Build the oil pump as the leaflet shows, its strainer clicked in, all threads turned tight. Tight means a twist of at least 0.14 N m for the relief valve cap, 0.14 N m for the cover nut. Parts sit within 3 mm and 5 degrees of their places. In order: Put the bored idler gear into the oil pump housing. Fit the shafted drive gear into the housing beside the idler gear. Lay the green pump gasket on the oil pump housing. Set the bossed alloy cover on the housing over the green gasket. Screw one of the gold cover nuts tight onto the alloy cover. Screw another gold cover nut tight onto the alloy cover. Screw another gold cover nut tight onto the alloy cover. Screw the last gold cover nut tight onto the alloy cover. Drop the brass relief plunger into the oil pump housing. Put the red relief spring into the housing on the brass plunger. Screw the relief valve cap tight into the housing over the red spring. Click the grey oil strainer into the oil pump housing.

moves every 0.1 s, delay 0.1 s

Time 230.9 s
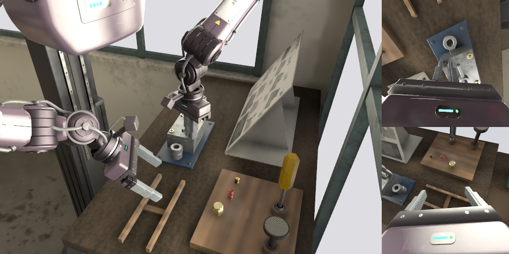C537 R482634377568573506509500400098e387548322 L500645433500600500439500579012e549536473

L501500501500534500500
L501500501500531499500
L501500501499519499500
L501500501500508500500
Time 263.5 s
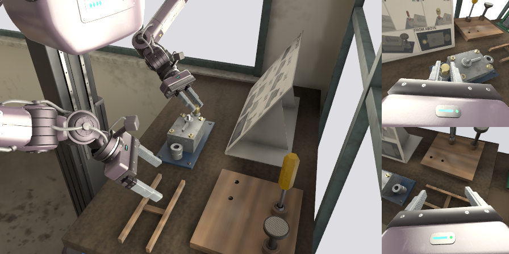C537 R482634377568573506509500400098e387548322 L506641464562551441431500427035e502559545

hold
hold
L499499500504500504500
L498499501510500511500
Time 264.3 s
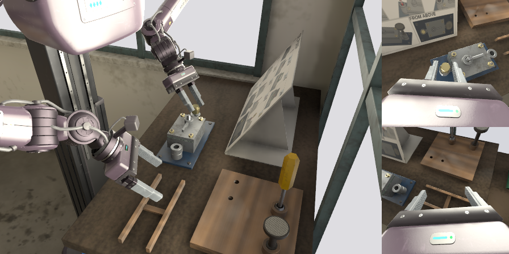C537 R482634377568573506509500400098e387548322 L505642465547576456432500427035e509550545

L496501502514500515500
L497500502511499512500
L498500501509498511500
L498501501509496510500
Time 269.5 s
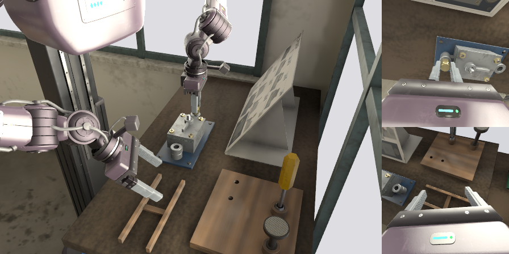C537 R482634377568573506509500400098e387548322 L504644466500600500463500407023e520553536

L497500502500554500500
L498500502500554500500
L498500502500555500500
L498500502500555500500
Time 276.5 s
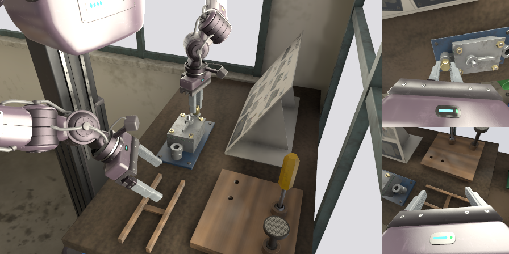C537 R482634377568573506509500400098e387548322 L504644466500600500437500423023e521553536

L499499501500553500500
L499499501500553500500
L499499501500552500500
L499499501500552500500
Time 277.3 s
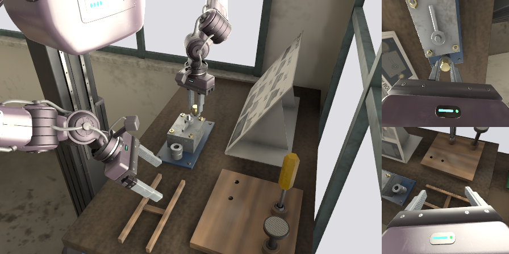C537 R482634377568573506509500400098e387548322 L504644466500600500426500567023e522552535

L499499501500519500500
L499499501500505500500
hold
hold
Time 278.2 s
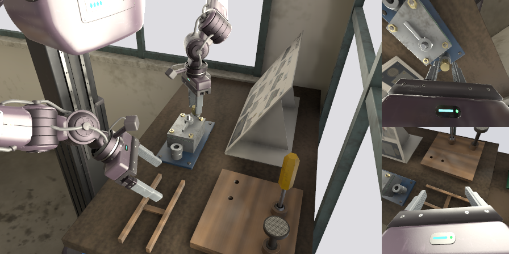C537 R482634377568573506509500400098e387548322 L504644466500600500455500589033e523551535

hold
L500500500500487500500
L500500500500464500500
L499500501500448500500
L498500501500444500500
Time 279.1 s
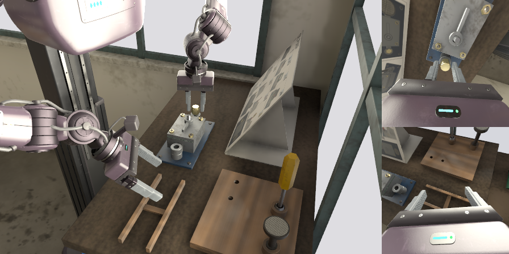C537 R482634377568573506509500400098e387548322 L504644466500600500400500497033e521552536

L499500501500443500500
L499499501500443500500
L499499501500444500500
L499500500500444500500
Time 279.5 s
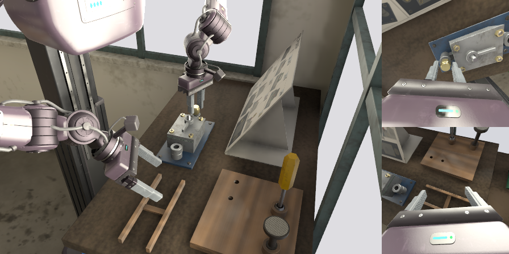C537 R482634377568573506509500400098e387548322 L504644466500600500438500422033e520553536

L499500500500443500500
L499500501500443500500
L500499501500444500500
L499499500500444500500
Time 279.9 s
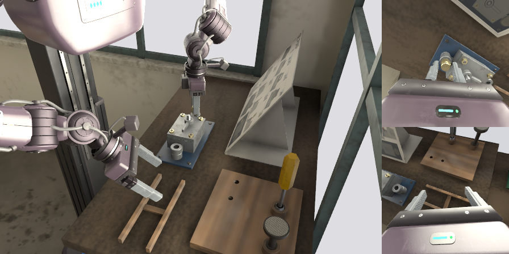C537 R482634377568573506509500400098e387548322 L504644466500600500520500402033e519554537

L499500500500443500500
L499500501500443500500
L499500501500444500500
L499500500500444500500
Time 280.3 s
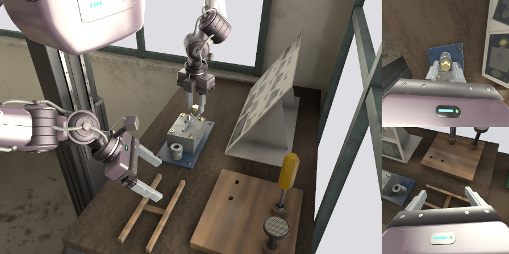C537 R482634377568573506509500400098e387548322 L504644466500600500588500452033e518555537

L499499500500443500500
L500499501500443500500
L500500501500444500500
L499500500500444500500
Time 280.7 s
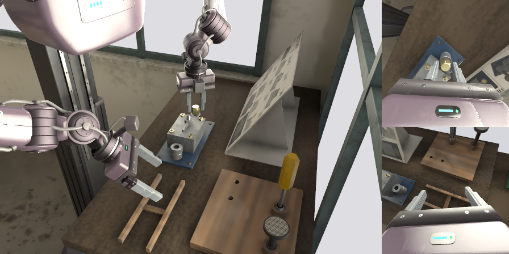C537 R482634377568573506509500400098e387548322 L504644466500600500593500537033e517556538

L499500501500456500494
L499499501500479500500
hold
L499500500
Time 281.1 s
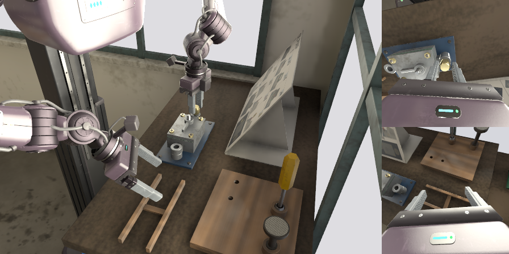C537 R482634377568573506509500400098e387548322 L504644466500600500555500584033e515557538

hold
L499500500500500500494
hold
L499499501500500500494
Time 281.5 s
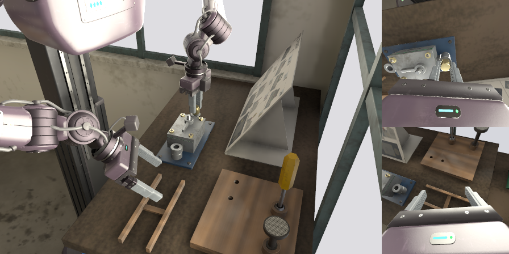C537 R482634377568573506509500400098e387548322 L504644466500600500555500584024e515557538

hold
L499499501500500500494
L499499501500513500500
L499499501500537500500
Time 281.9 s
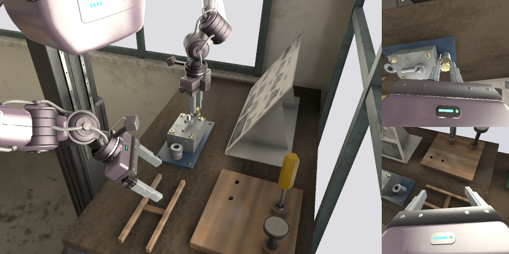C537 R482634377568573506509500400098e387548322 L504644466500600500557500582023e515557538

L499500501500552500500
L499500501500556500500
L499500501500556500500
L499500501500556500500
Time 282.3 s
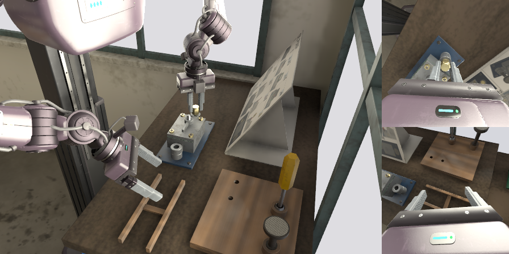C537 R482634377568573506509500400098e387548322 L504644466500600500598500519023e517556538

L499500501500557500500
L499499501500557500500
L499499501500557500500
L499500501500557500500
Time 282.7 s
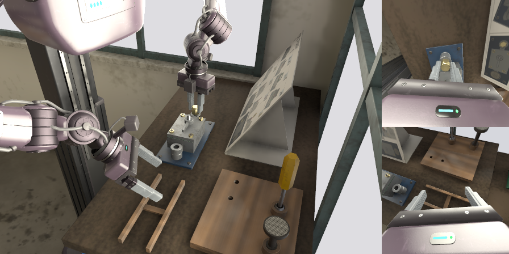C537 R482634377568573506509500400098e387548322 L504644466500600500578500437023e518555537

L499499501500556500500
L499499501500556500500
L499499501500557500500
L499499501500557500500
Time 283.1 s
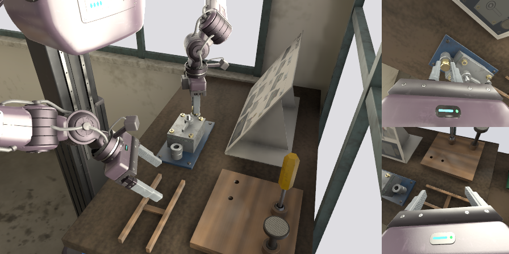C537 R482634377568573506509500400098e387548322 L504644466500600500502500400023e519554536

L499499501500557500500
L499499501500556500500
L499499501500556500500
L499499501500557500500
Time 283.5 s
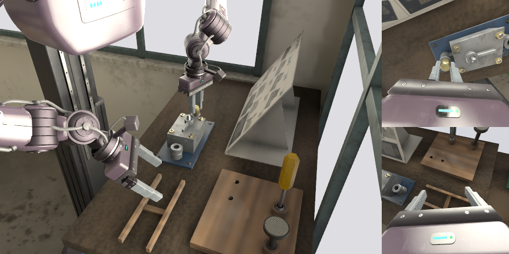C537 R482634377568573506509500400098e387548322 L504644466500600500425500434023e520553536

L499499501500557500500
L499499501500557500500
L499499501500557500500
L499499501500557500500
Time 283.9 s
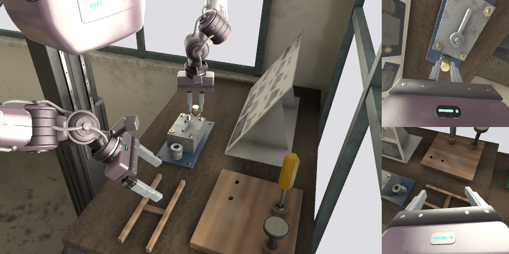C537 R482634377568573506509500400098e387548322 L504644466500600500401500516023e521553536

L499499501500556500500
L499499501500556500500
L499499501500544500500
L499499501500521500500
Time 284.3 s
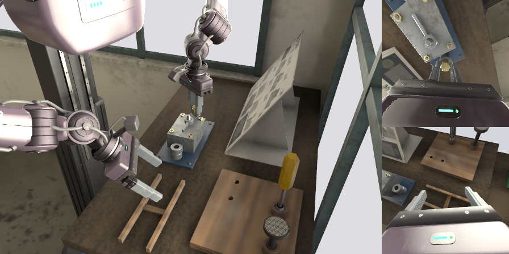C537 R482634377568573506509500400098e387548322 L504644466500600500446500584023e522552535

hold
hold
L499499501500500500510
hold
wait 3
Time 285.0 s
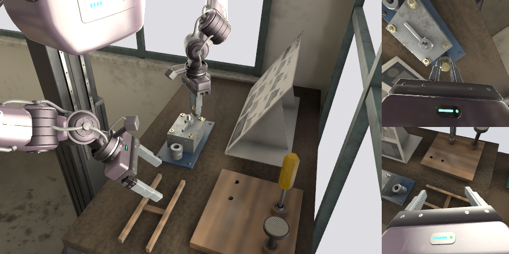C537 R482634377568573506509500400098e387548322 L504644466500600500455500589023e522552535

hold
L500500500500495500500
L500500500500475500500
L499500500500455500500
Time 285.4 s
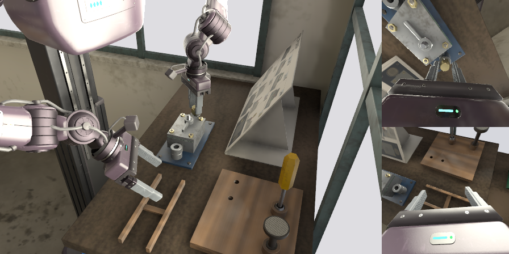C537 R482634377568573506509500400098e387548322 L504644466500600500448500585033e522552535

L499500501500446500500
L499500501500443500500
L499499500500443500500
L499499500500444500500
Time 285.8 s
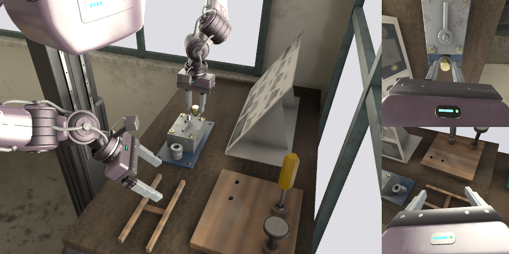C537 R482634377568573506509500400098e387548322 L504644466500600500404500530033e522552536

L500500500500444499500
L499500501500443500500
L499499501500443500500
L499499501500443500500
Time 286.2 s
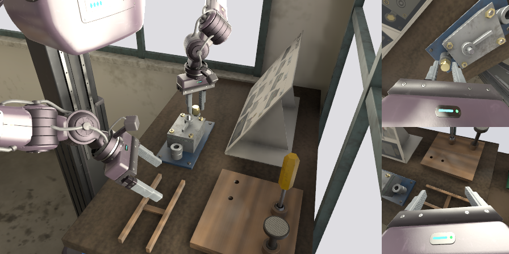C537 R482634377568573506509500400098e387548322 L504644466500600500422500437033e520553536

L499500501500444500500
L500500501500444500500
L499500500500443500500
L499499500500443500500
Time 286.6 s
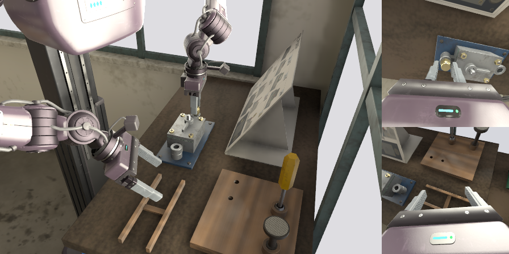C537 R482634377568573506509500400098e387548322 L504644466500600500487500401033e520553537

L499500501501444500500
L500500500500444500500
L499500500500443500500
L499499501500443500500
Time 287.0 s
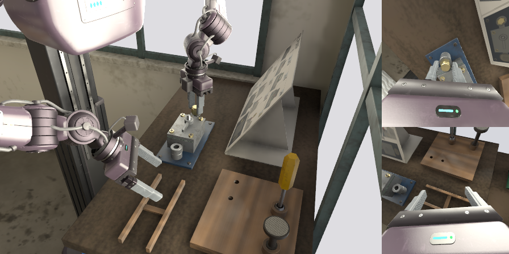C537 R482634377568573506509500400098e387548322 L504645466500600500568500426033e518555537

L499499501500443500500
L499500501500444500500
L499500500500444500500
L499500500500443500500
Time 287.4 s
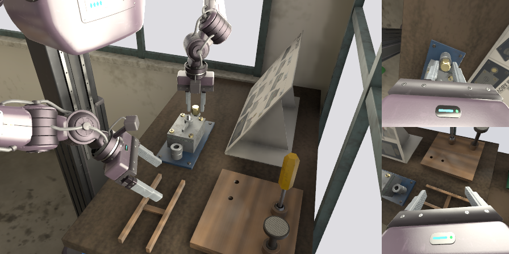C537 R482634377568573506509500400098e387548322 L504644466500600500599500515033e517556538

L500499500500443500500
L499499501500447500494
L499500501500468500500
L499500501500490500500
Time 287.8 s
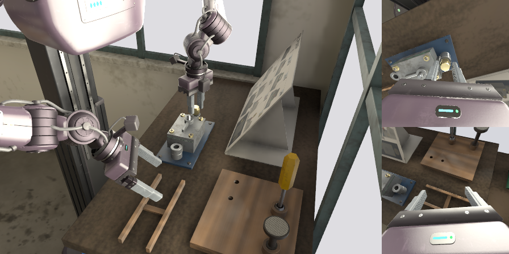C537 R482634377568573506509500400098e387548322 L504644466500600500558500582033e515557538

L499500500500498500500
L499499500500500500494
hold
L500499501500500500494
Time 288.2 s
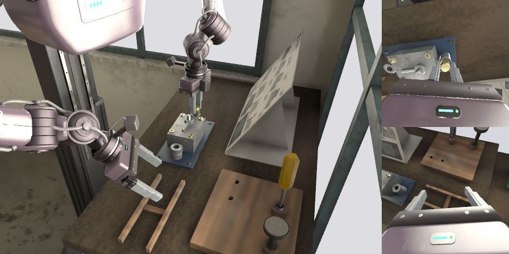C537 R482634377568573506509500400098e387548322 L504645466500600500555500584024e515558538

hold
L500499501500504500494
L500499501500524500500
L500499501500546500500
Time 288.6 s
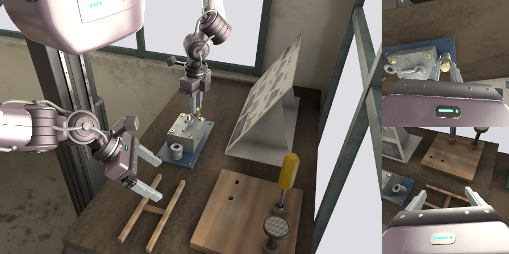C537 R482634377568573506509500400098e387548322 L504645466500600500557500582023e515558538

L500499500500555500500
L500499500500556500500
L499499500500557500500
L499499500500557500500
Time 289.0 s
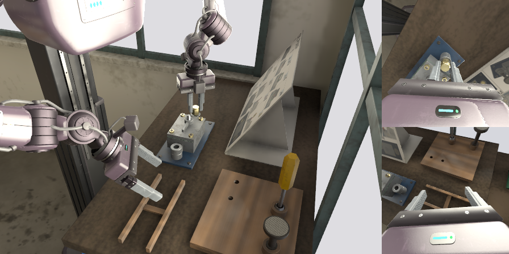C537 R482634377568573506509500400098e387548322 L504645466500600500598500519023e517557537

L499499500500556500500
L499499500500556500500
L499499500500557500500
L499499500500557500500
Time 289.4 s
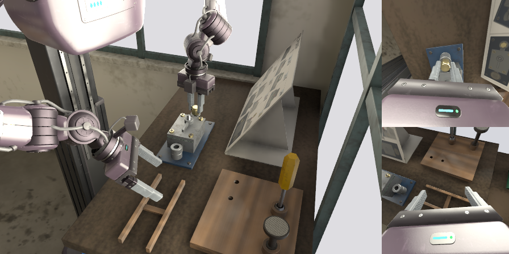C537 R482634377568573506509500400098e387548322 L504645466500600500578500438023e518556537

L499499501500557500500
L498499501500557500500
L498499501500556500500
L498499501500556500500
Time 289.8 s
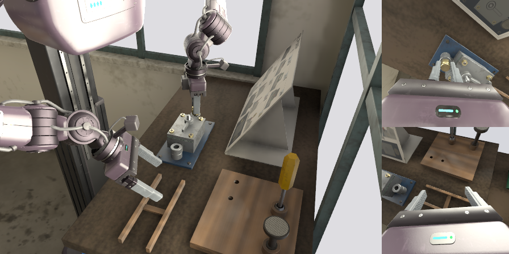C537 R482634377568573506509500400098e387548322 L504645466500600500502500400023e519554536

L498499501500557500500
L499499501500557500500
L499499501500557500500
L499499501500557500500
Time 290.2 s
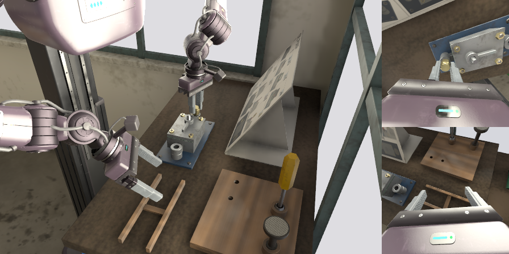C537 R482634377568573506509500400098e387548322 L504645466500600500425500434023e521553536

L499499502500556500500
L499499502500556500500
L499499502500557500500
L499499502500557500500
